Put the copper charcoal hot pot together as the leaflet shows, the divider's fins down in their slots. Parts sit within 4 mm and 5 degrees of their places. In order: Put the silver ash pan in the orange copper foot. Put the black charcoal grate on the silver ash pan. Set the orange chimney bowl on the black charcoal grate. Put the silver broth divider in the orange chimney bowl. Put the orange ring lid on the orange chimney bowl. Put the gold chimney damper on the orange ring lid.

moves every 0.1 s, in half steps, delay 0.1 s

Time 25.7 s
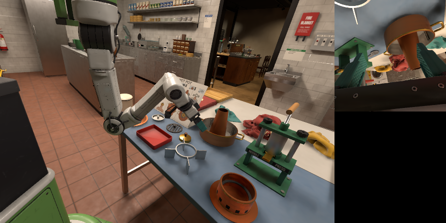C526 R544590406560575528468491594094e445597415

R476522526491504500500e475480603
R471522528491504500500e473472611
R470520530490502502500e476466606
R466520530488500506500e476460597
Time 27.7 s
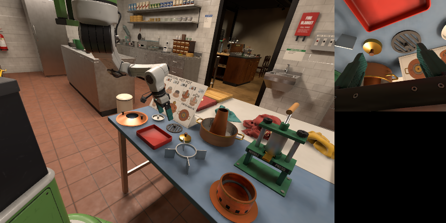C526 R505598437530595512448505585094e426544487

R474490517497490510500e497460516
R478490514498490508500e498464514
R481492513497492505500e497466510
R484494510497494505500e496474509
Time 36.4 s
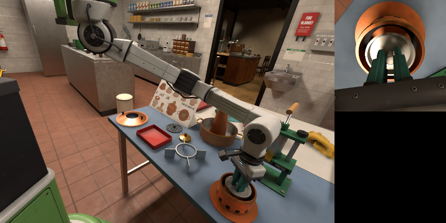C526 R572619340500600500480500598017e522544403

R499548502
R500530500e498506490
R500512500
hold
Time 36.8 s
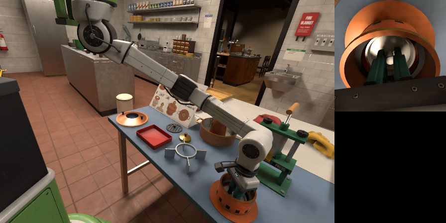C526 R572628340500600500480500598017e521546401

hold
hold
hold
R498500499
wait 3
R500502500500500500523
hold
hold
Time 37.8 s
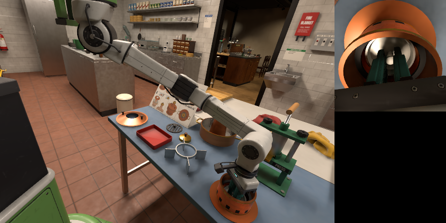C526 R572628340500600500480500598017e521546401

hold
R499498497
hold
R500498500
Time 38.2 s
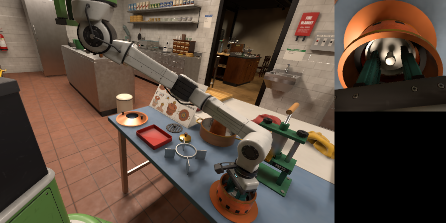C526 R572629340500600500480500598040e521546401

hold
hold
hold
R498480499
R498456499
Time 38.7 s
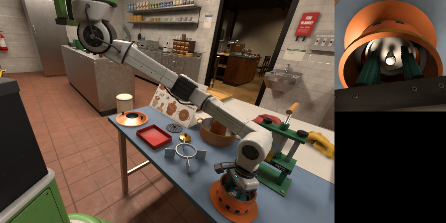C526 R571627340500600500480500598040e522546402

R499424502
R496404505
R480392519e513460555
R459398540e508462577
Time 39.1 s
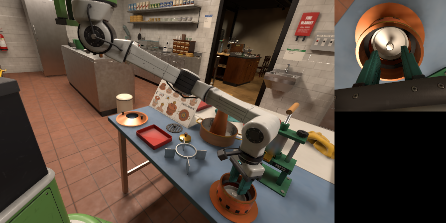C526 R570609341501600500480500598040e524539410

R442418565e495474599
R433440585
R430466600
R432488609
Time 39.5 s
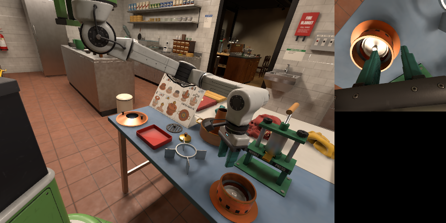C526 R557595358501600500480500598040e520537432

R438506615e441512614
R446516618e434510610
R449524620e424514603
R451528621e416514597
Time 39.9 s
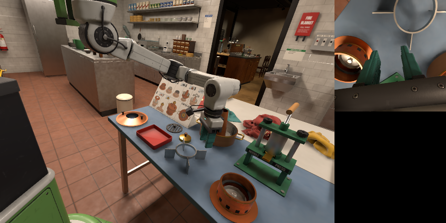C526 R547597379501600500480500598040e511538450

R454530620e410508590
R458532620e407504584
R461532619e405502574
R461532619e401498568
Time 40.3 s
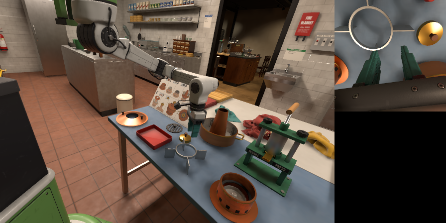C526 R537604407500600500480500598040e487541474

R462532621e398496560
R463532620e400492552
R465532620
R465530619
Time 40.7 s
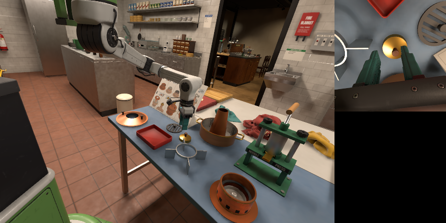C526 R529611432500600500480500598040e466539485

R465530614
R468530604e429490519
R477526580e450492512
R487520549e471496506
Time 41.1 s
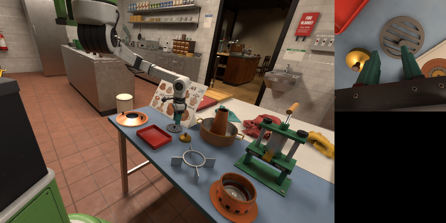C526 R523617454500600500480500598040e450538489

R494512522
hold
hold
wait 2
R502512501
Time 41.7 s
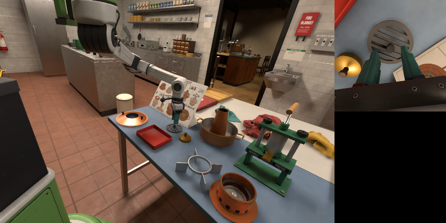C526 R522619457500600500480500598040e449538489

R502528501500502500500
R503538499
R501540498500500500483
R500534500500500500500
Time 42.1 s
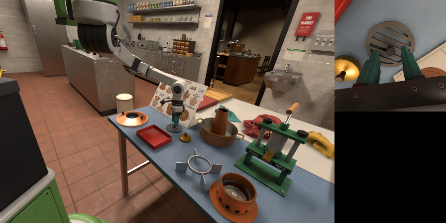C526 R522625457500600500481500598040e449542487

R500524500
R500512500
hold
hold
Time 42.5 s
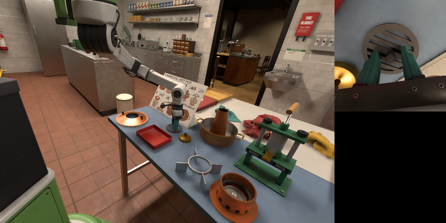C526 R522629457500600500481500598039e450544486

R500500500500500500466
hold
hold
hold
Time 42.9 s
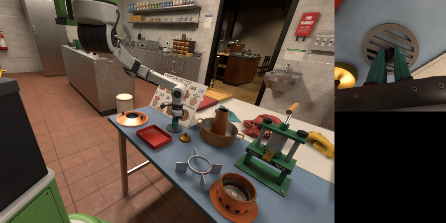C526 R522629457500600500481500598017e450544486

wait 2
R501480498
R501458489e504476511
R503438461
R504428431
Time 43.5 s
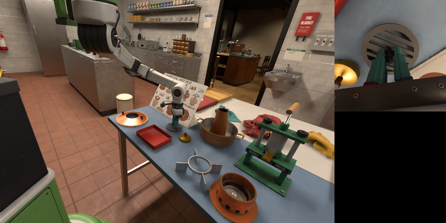C526 R522624455500600500481500598017e451541488

R505426405
R505430392e559488493
R507438384e574492484
R512442382e585498474
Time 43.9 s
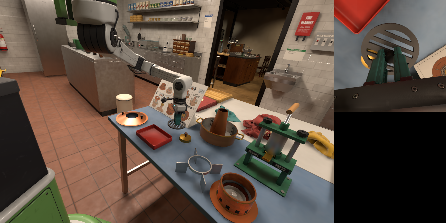C526 R523609435500600500481500598017e462538486

R518448380e596506462
R523452378e606506451
R530460377e609506439
R536468378e611504426
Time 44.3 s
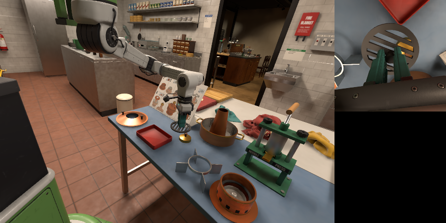C526 R527599410500600500481500598017e484539476

R546478380e607504416
R554486382e602502407
R564494384e592500400
R570500387e582498397
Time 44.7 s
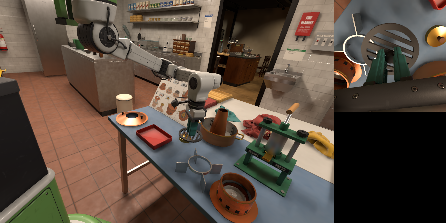C526 R537595385499600500481500598017e505540457

R574508391e572494395
R579516396e563494392
R583522400e553494390
R584526403e544494386
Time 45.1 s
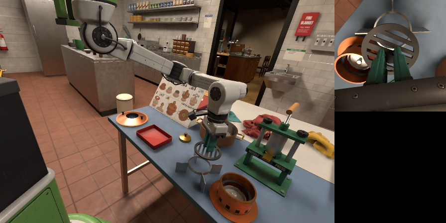C526 R553597362499600500481500598017e519539433

R582528408e535492386
R577528417e526492390
R560526440e516494415
R540520464
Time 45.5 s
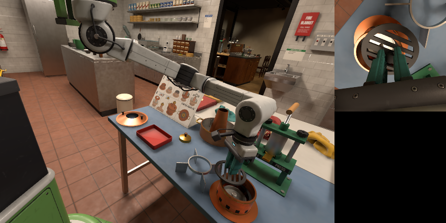C526 R568604343499600500481500598017e525537411

R520510485
hold
R503498504
hold
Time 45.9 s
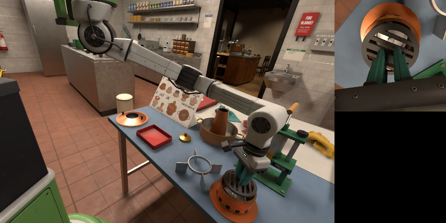C526 R572606340500600500481500598017e525537407

hold
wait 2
R502498501
hold
hold
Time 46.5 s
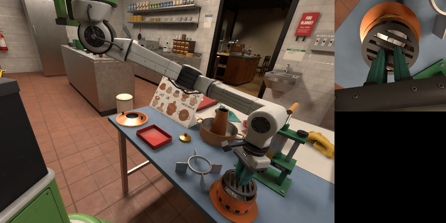C526 R572606340500600500481500598017e525537407

hold
R500514500502500501500
R500532500
R498550499502500501500
